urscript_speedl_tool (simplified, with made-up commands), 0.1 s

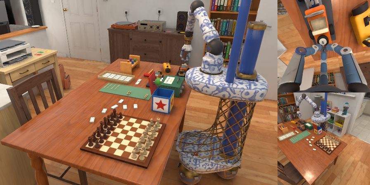R 432 638 1887, -1 100 1, -41 -1 91, 16, tips 0 -15 146, 13 8 146, -15 9 146. Base. Camera 760, 0 46 89, 100 0 0

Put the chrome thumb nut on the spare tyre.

speedl(in_tool([0.015, -0.016, 0.009, -0.03, -0.08, 0.00]), a=5)
rq_move(254)
set_thumb([0.000, 0.000, 0.000])
set_index([0.000, 0.000, 0.000])
set_middle([0.000, 0.000, 0.000])
set_base([0.000, 0.000, 0.00])
